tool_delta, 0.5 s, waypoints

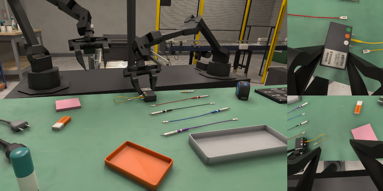R -169 154 654, 24 83 -51, -93 5 -36, 64. L 16 259 681, 20 85 -49, -96 8 -26, 44. Camera 275, 1 37 93, 100 -2 0

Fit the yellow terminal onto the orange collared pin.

R497504501495494503500 L499500502500500500520
